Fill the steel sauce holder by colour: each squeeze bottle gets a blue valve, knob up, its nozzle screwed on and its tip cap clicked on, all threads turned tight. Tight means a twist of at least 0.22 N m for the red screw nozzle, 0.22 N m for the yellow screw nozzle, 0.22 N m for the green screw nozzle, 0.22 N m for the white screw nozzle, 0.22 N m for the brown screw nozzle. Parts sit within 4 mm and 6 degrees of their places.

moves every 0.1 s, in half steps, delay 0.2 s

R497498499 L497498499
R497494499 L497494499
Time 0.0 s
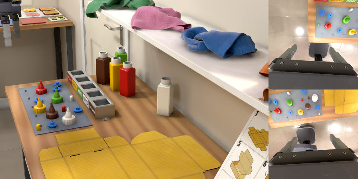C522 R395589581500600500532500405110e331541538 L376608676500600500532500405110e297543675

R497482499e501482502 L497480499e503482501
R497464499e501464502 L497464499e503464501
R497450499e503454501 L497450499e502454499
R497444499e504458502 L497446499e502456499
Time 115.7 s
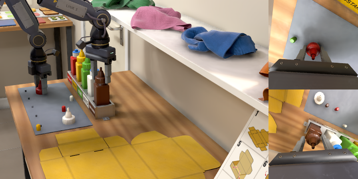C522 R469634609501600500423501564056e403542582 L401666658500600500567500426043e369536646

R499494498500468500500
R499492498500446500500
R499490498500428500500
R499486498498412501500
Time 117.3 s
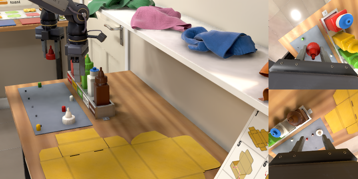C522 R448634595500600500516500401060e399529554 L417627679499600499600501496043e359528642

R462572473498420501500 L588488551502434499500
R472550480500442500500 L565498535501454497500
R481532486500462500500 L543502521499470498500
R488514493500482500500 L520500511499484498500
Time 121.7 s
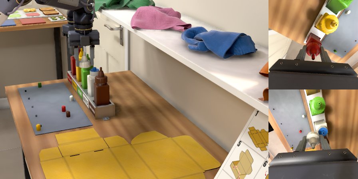C522 R456625627499600500595501532043e415546565 L436632690500600500419500442043e367541668

L496506501500618500500
L497506499500598500500
L497506499500570500500
L497504499500538500500
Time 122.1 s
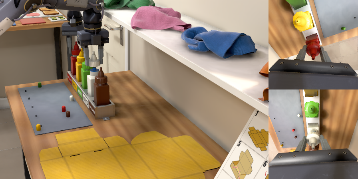C522 R461625629500600500591500542043e416548567 L436632690500600500405500530043e365542675

L497504499500514500500
hold
hold
R500504500500482500500 L497504499500500500513
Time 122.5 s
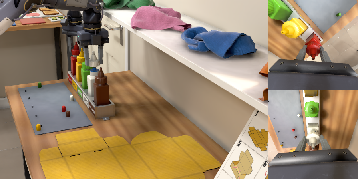C522 R461625629501600500591500541043e416548567 L436632690500600500412500547043e364543676

R500508500500462500500 L497502499
R500512500501438502500
R499512498501422502500 L497502499500494500500
R499512498500410500500 L497500499500474500500
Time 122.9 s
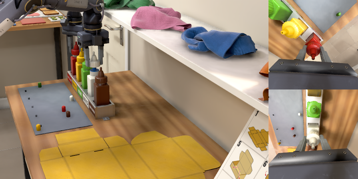C522 R461626630500600500582500557043e418550566 L436632690500600500412500547050e364543676

R497508499500406500500 L498498497500448500500
R496506498500408500500 L498498497500416500500e512496475
R498504497500414500500 L497498499500392500500
R499504498500434500500 L499498498500382500500
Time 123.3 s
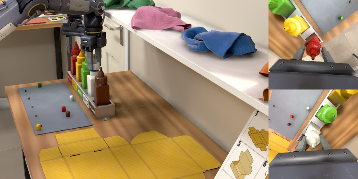C522 R461629630499600500522500598043e420553564 L435633690500600500401500513056e365542673

R499504498500458500500 L499498498500380500500
R497504499500500500500 L499498498500380500500
R497506499500544500500 L498498501500380500500
R497510499502582499500 L498498501500378500500e518500466
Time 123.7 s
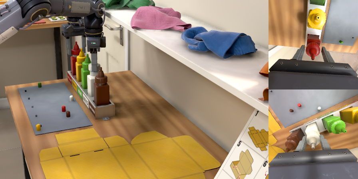C522 R461630630500600500489500599043e422555564 L435633690500600500419500441056e367541667

R497512499500608500500 L497498499500376500500
R497516499500618500500 L498498497501380502500
R497518499500622500500 L498498501501380502500
R497508499500624500500e490494514 L500498500500378500500
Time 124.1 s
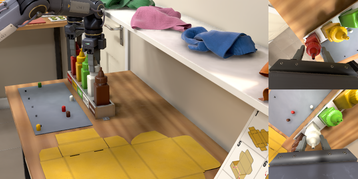C522 R461632629500600500559500581043e420552566 L435633690500600500505500400056e370540660

R497508499500624500500 L497500499500378500500
R500508500500622500500 L499498498500380500500
R500508500500620500500 L499498498500380500500
R500508500500622500500 L498498501500378500500e520512465
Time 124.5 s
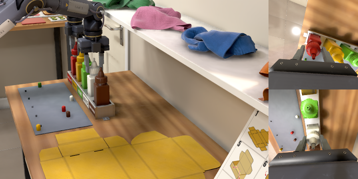C522 R461632629500600500599500516043e416550569 L435632690500600500574500432056e373542654

R499508498500622500500 L498500501500378500500
R499508498500620500500 L500498500500382500500
R500508500500622500500 L499498498500380500500
R500508500500624500500 L497498499500378500500
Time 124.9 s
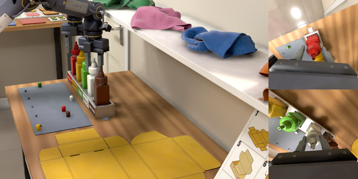C522 R461632629500600500576500435043e413547573 L435632690500600500599500514056e377544647

R499508498500622500500 L499498498500378500500e519522468
R499508498500622500500 L500498500500378500500
R499508498500620500500 L499498498501386502482
R499508498500624500500 L497498499501402502500
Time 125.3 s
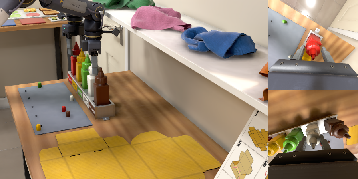C522 R461632629500600500486500401043e409546578 L436632690500600499542501591056e380548641

R499508498500622500500 L497500499500430500500
R499508498500620500500 L500500500502462499500
R499508498500624500500
R499508498500624500500 L499500498500498500500
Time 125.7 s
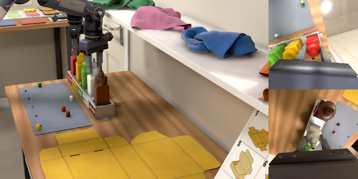C522 R461632629500600500421500439043e405545583 L435632690500600500491500600044e382550637

R499508498498618501500 L497500499500500500494
R499508498498596501500
R499508498500570500500
R499508498499540498500
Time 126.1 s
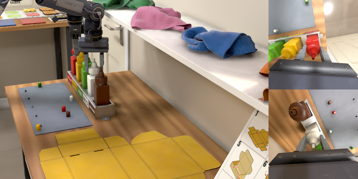C522 R461632630499600500404499526043e401545588 L436632690500600500489500599043e382550637

hold
R499508498500502500500
hold
R499508498498500501512 L497500499500504500500
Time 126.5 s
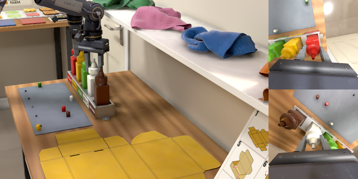C522 R461632630500600500410500543043e400545589 L435632690500600500489500599043e382550637

R499506498 L497500499500526500500
L497500499500552500500
L500500500500582500500e494490516
R497496499502496499500 L499500498500608500500
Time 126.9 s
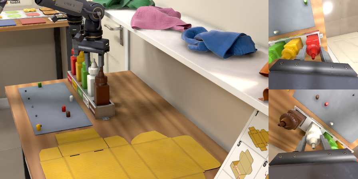C522 R461633629499600500410499544055e400546590 L435632690500600500501500600043e381549638

R497496499502474499500 L499500498499618498500
R497498499500448500500e515502483 L499500498499620498500
R499498498500416500500 L499500498500624500500
R499498498500394500500 L497500499500620500500
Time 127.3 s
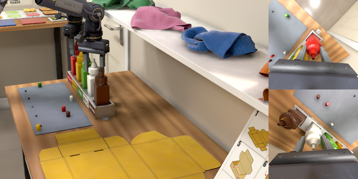C522 R461633630500600500405500532055e401545588 L435632690500600500570500571043e378545644

R499496498500384500500 L497500499498620501500e490492531
R497498499500380500500 L497500499500620500500
R497498499501378502500 L497500499500622500500
R496498498501380502500 L497500499498620501500
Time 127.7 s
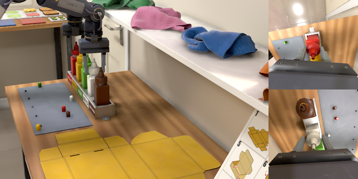C522 R461633630500600500410500457055e405545583 L436632690500600500600500490043e375542650

R499496498500378500500 L497500499498622501500
R499498498502378499500 L496500498500620500500
R499498498500378500500 L496500498500622500500e492502527
R499498498500380500500 L496500501500622500500
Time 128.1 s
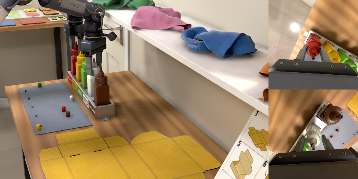C522 R461633630500600500487500401055e409545578 L436632690500600500546500411043e372541658

R497498499500380500500 L496502501500620500500
R497498499501378502500 L496502501500622500500
R497500499501378502500 L496502501501622502500
R497500499500378500500 L497502499501622502500
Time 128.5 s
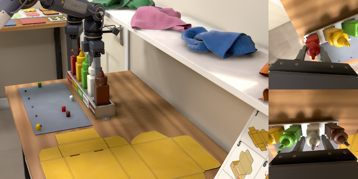C522 R461633629500600500560500420055e413547573 L436632690500600499472500404043e369540664

R497498499500378500500 L496502501500622500500
R497498499500376500500 L496502501500624500500
R499498498500380500500 L497502502500620500500e497508524
R499498498502380499500 L498502501500616500512
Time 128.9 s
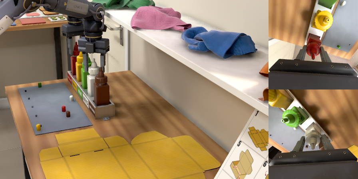C522 R461633629499600500600501508055e417550569 L436633690500600499404500473043e366542671

R498498497502380499500 L498502501500596500500
R496498498500378500500 L497502499502572499500
R497498499500378500500 L499500498502540499500
R499498498500382500483 L499498498500510500500
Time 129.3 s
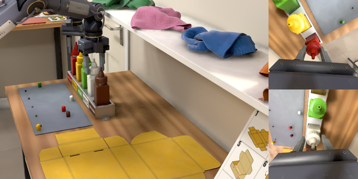C522 R461632629500600500567500574055e420552566 L436633691500600499407500536055e365543675

R499498498500402500500e517522489 L499498498500476500500
R499498498500428500500 L497498499500448500500
R499498498500460500500 L498498497500416500500
L498498497500394500500
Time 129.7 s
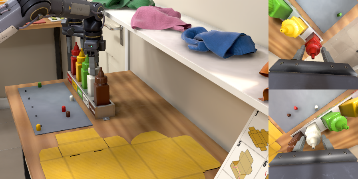C522 R461632629500600500496500600047e423556563 L435633690500600500406500535055e365542675

R497498499 L499498498500380500500
R497498499500504500493 L499498498500378500500
R497498499500524500504 L499498498500378500500e518500466
R499498498500552500500 L497498499500376500500
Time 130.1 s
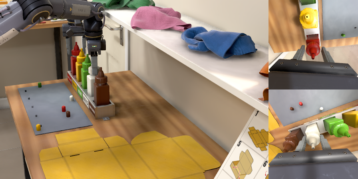C522 R461632629500600500485500599044e423556563 L435633690500600500408500461055e367541669

R499498498500584500500 L499498498500378500500
R499500498500608500500 L497498499501380502500
R497500499500618500500 L497498499501380502500
R499500498500622500500 L499498498500378500500
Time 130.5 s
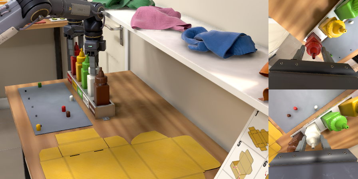C522 R461632629499600500530500595044e421554565 L436633690500600500472500404055e370541662

R499500498499622498500 L499500498500376500500
R499500498499622498500 L497500499500378500500e521508464
R499500498500622500500 L497498499500380500500
R499500498500622500500 L499498498500380500500
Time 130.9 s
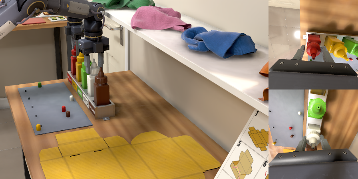C522 R461632629500600500593500538044e417550568 L436633690500600500557500418055e373541656

R499500498500620500500 L499498498500380500500
R499500498499622498500 L499500498500378500500
R499500498499622498500 L498498497500378500500
R499500498500622500500 L497498499500378500500e520520465
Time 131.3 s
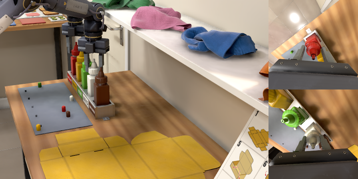C522 R461633629499600500588501452044e414547572 L436633690500600499600500492055e376543649

R499500498500622500500 L497498499500378500500
R499500498498620501500 L499500498501380502500
R497500499497620499500 L499498498501382502500
R497500499497624499500e486498522 L499498498500382500483
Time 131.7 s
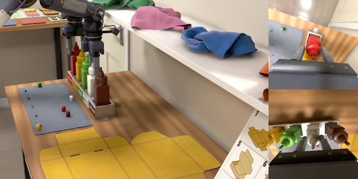C522 R461633629500600500519500402044e410546577 L435633690500600499569501572055e380547642

R496500498500620500500 L497498499502404499500
R498500497500622500500 L497500499500428500500
R498500497497620499500 L499498498500462500500
R499500498498622501500
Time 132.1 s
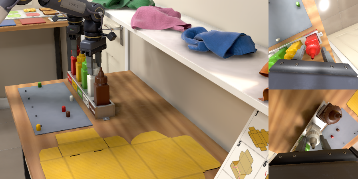C522 R461633629500600501428500431044e406544581 L436633690500600500495500600046e382550638

R499500498498620501500
R496500498500618500512
R497500499499598498500 L497498499500500500494
R497500499498570501500
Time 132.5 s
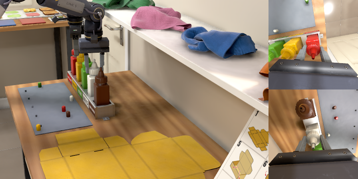C522 R461633629499600500400499501044e402544586 L436633690500600500489500599043e383550637

R499500498498538501500
R499500498500512500500
R497498499
hold
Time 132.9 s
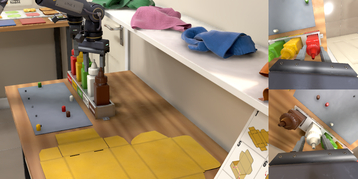C522 R461633629499600500410500543056e400545589 L436633690500600499489501599043e382550637

hold
hold
R499498498500476500500 L497498499500526500500
R499498498500446500500 L497498499500554500500
R499498498500414500500 L497500499500584500500e494492516
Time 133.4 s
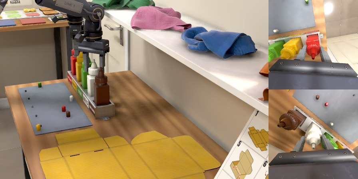C522 R461633629499600500409500542056e401545588 L436633690500600500490500600043e382550638

R497500499500392500500 L497500499500608500500
R499498498502380499500 L497500499500620500500
R497498499503380501500 L497500499500620500500
R497498499500380500500 L497500499500620500500
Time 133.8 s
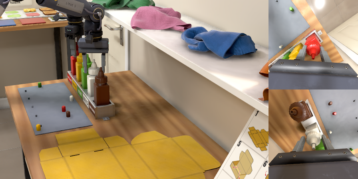C522 R461633629500600500403500477056e404544584 L435633690500600500554500584043e380546642

R497498499500380500500 L497500499500620500500
R499498498500378500500 L497500499498622501500e490494531
R499498498500380500500 L497500499498622501500
R499498498500378500500 L497500499500624500500
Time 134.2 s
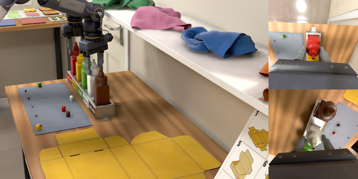C522 R461633629500600500455500411056e408545579 L436633690500600500599500513043e376543649

R497498499500376500500 L497500499500624500500
R497500499500378500500 L497500499498620501500
R497500499500380500500 L497500499498618501500
R497498499500380500500 L497500499500620500500e491502530
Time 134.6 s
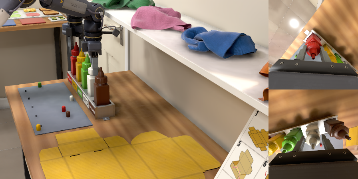C522 R461633629500600500542500409056e412547574 L436633690500600500572500431043e373541656

R497498499500378500500 L497500499500624500500
R499498498500380500500 L497500499500620500500
R499500498500378500500 L497500499500622500500
R497500499500378500500 L497500499500622500500
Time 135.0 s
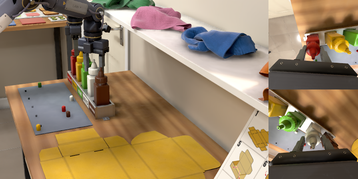C522 R461633629500600500599500485056e416549570 L436633690500600500482500402043e370541663

R497498499500376500500 L497500499500624500500
R499498498500378500500 L497500499500622500500e495508525
R499498498500382500500 L497500499500618500500
R497498499500378500500 L497500499500624500500
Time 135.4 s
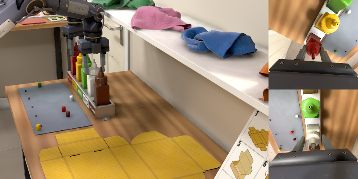C522 R461633629500600500581500558056e419552567 L436633690500600500418500442043e367541669

R497498499500384500482e520524484 L497500499500616500512
R497500499500404500500 L498500501500596500500
R499500498501430502500 L498500501500570500500
R499498498500462500500 L497500499500538500500
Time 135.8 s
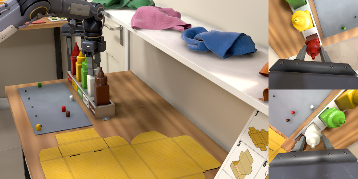C522 R461633629500600499510501600056e422556563 L436633690500600500403500524043e365543675

R497498499500486500500 L499500498500510500500
R497498499 L498498497500478500500
R497498499500504500500 L498498497500448500500
R497498499500524500494 L499498498500416500500
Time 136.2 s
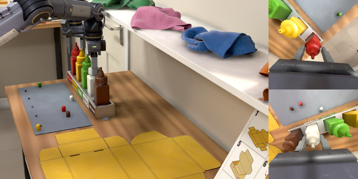C522 R461633629500600500485500599044e423557563 L436634691500600499410500544055e365543676

R499498498500552500500 L499498498500394500500
R499498498500584500500 L499498498501382502500
R499498498500608500500 L497498499501376502500e517496464
R497500499499620498500 L499498498500376500500
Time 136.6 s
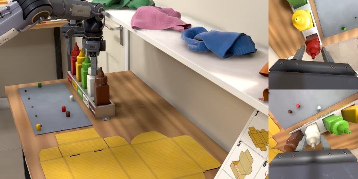C522 R461633629499600500510501599044e422555564 L435634690500600499402500482055e366542671

R497500499499622498500 L499498498500378500500
R497500499499622498500 L497500499500378500500
R499500498500620500500 L497498499500380500500
R499500498500622500500 L499498498500380500500
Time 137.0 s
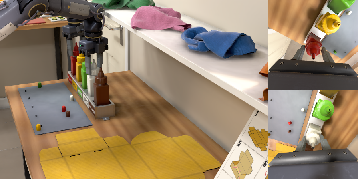C522 R461633629499600500588501547044e418551567 L436634690500600499463499407055e369541664

R499500498500622500500 L499498498501380502500e520506462
R497500499499620498500 L499498498501380502500
R497500499499620498500 L499498498500380500500
R499500498499622498500 L497498499500378500500
